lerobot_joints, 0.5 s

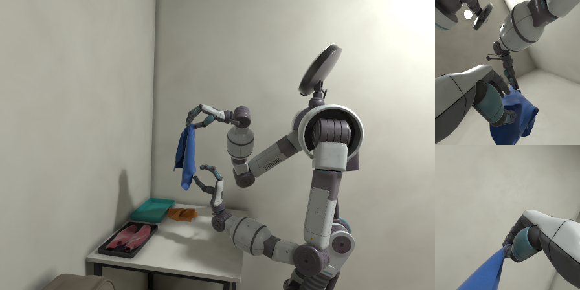R joints 56 13 -40 136 -12 -90 36, 622 34 589, 77 11 -63, 63 9 77, 0, tips 20 49 152, 28 65 155, 6 64 154. L joints 11 10 -29 101 20 66 -30, 560 34 357, 85 -4 53, 53 -3 -85, 46, tips 21 -25 153, 30 -91 155, 6 -91 154. Torso joints 552. Base. Camera 266 1400 704, 16 -98 -14, -98 -17 6
{"right_j1.pos": 55.7, "right_j2.pos": 12.6, "right_j3.pos": -40.1, "right_j4.pos": 135.9, "right_j5.pos": -12.0, "right_j6.pos": -90.0, "right_j7.pos": 36.4, "right_grip.pos": 0, "right_thumb_x.pos": 19.9, "right_thumb_y.pos": 49.2, "right_thumb_z.pos": 152.5, "right_index_x.pos": 27.5, "right_index_y.pos": 65.0, "right_index_z.pos": 154.6, "right_middle_x.pos": 5.7, "right_middle_y.pos": 64.1, "right_middle_z.pos": 154.2, "left_j1.pos": 10.7, "left_j2.pos": 10.5, "left_j3.pos": -29.2, "left_j4.pos": 101.1, "left_j5.pos": 20.1, "left_j6.pos": 65.5, "left_j7.pos": -30.3, "left_grip.pos": 39, "left_thumb_x.pos": 21.0, "left_thumb_y.pos": -24.7, "left_thumb_z.pos": 153.1, "left_index_x.pos": 29.8, "left_index_y.pos": -90.9, "left_index_z.pos": 154.9, "left_middle_x.pos": 5.7, "left_middle_y.pos": -91.1, "left_middle_z.pos": 154.5, "t1.pos": 552.5, "forward.pos": 0.0, "left.pos": 0.0, "turn_left.pos": 0.0}

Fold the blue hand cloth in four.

{"right_j1.pos": 55.6, "right_j2.pos": 12.6, "right_j3.pos": -40.1, "right_j4.pos": 135.9, "right_j5.pos": -12.0, "right_j6.pos": -89.9, "right_j7.pos": 36.5, "right_grip.pos": 0, "right_thumb_x.pos": 24.3, "right_thumb_y.pos": 69.8, "right_thumb_z.pos": 144.3, "right_index_x.pos": 28.6, "right_index_y.pos": 49.0, "right_index_z.pos": 148.1, "right_middle_x.pos": 6.2, "right_middle_y.pos": 57.2, "right_middle_z.pos": 151.0, "left_j1.pos": 13.2, "left_j2.pos": 12.6, "left_j3.pos": -31.0, "left_j4.pos": 101.9, "left_j5.pos": 23.9, "left_j6.pos": 64.5, "left_j7.pos": -32.9, "left_grip.pos": 39, "left_thumb_x.pos": 21.1, "left_thumb_y.pos": -24.5, "left_thumb_z.pos": 153.1, "left_index_x.pos": 29.8, "left_index_y.pos": -90.9, "left_index_z.pos": 154.9, "left_middle_x.pos": 5.7, "left_middle_y.pos": -91.1, "left_middle_z.pos": 154.4, "t1.pos": 552.9, "forward.pos": 0.0, "left.pos": 0.1, "turn_left.pos": 0.0}
